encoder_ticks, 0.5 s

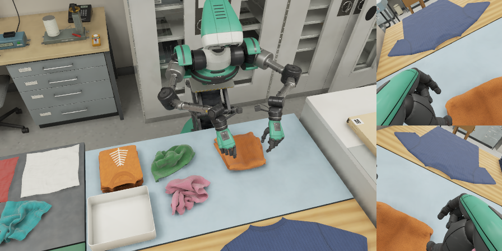R joints 95 27 -61 73 61 -75 45, 699 -77 931, -6 25 -97, 100 3 -5, 29, tips 15 16 124, 15 77 125, 7 43 74, -10 40 66, -22 39 59. L joints 106 32 -80 76 71 -69 53, 695 94 930, -4 -25 -97, -100 -5 6, 29, tips 15 -17 125, 15 -77 126, 6 -43 74, -10 -40 66, -21 -39 59. Torso joints 146. Base. Camera 1594 -462 2077, -69 13 -71, 19 98 -1
3125,2350,1351,2881,2746,1191,2555,29,15,16,124,15,77,125,7,43,74,-10,40,66,-22,39,59,3251,2417,1142,2917,2859,1268,2656,29,15,-17,125,15,-77,126,6,-43,74,-10,-40,66,-21,-39,59,146,0,0,2048

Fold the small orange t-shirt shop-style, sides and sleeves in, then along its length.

3095,2492,1356,3170,2715,1173,2689,29,15,16,124,15,78,125,7,43,74,-10,40,66,-21,39,59,3274,2553,1127,3198,2789,1257,2811,29,15,-17,125,15,-77,126,6,-43,74,-10,-41,66,-21,-39,59,146,0,0,2048
